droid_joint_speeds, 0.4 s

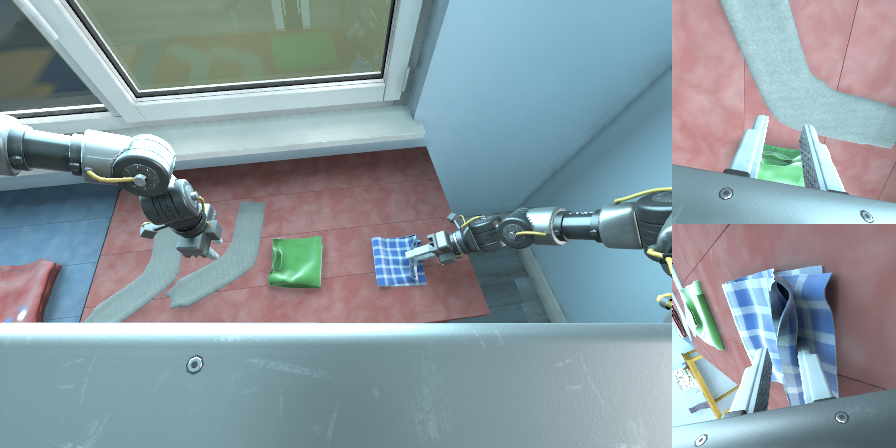R joints 59 46 -120 84 -9 25 -54, 414 -222 809, -3 75 -66, 3 -66 -75, 25. L joints 86 44 -122 120 -60 -19 72, 390 301 923, 0 0 -100, 100 0 0, 32. Torso joints 874. Base. Head 0 61. Camera 115 0 1551, 48 0 -88, 0 -100 0

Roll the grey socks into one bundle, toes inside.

[0.01, 0.01, 0.00, 0.00, 0.00, 0.01, -0.01, 0.76, 0.00, 0.00, 0.00, 0.00, 0.00, 0.00, 0.00, 0.71, 0.000, 0.000, 0.000, 0.000, 0.00, 0.00]
